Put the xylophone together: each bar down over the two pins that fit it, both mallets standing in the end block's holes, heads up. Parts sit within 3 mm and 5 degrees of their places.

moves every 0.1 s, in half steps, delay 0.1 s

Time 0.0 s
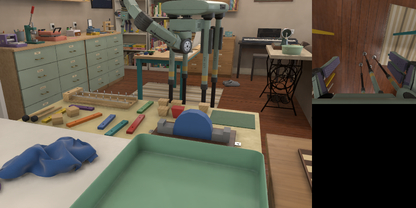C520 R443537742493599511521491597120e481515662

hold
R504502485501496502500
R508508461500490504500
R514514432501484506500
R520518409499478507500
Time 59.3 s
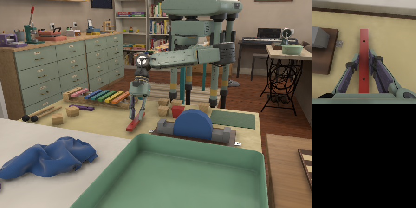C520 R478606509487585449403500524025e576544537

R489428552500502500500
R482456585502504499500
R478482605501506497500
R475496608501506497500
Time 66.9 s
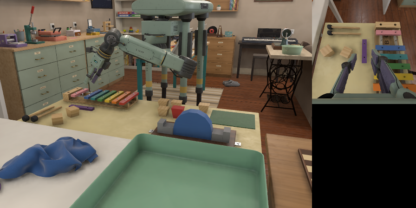C520 R418578553446582518532500595040e535564553

B502491500
hold
hold
hold
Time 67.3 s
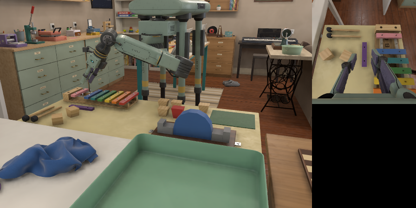C520 R415578554446582518532500595040e531564554

hold
hold
R502520499499500498500
R503542501497500495500
R499564503497502493500
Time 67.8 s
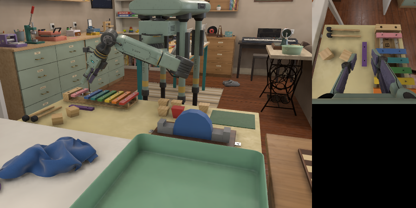C520 R415580554446582518532500595040e531564554

R491576504498502492500
R481576507
R474570510498500496500
R476552509
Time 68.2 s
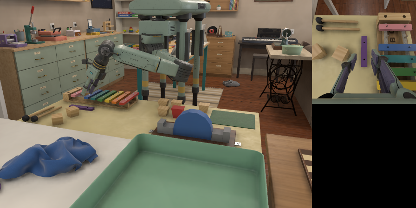C520 R413595555450585518533499594040e530569554

R480538509
R491518504
R498506501
hold
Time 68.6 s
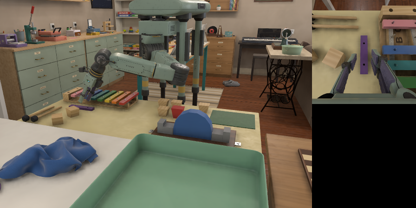C520 R409603557451586517533500594040e527572553

hold
hold
R491512504501500502500
R484526508
R482534508
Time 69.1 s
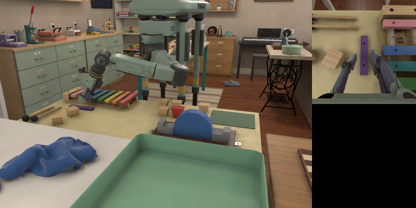C520 R408605557450585517533500594040e527573554

R483530506500498500500
R486524504
R491516504500500500476
R495510503
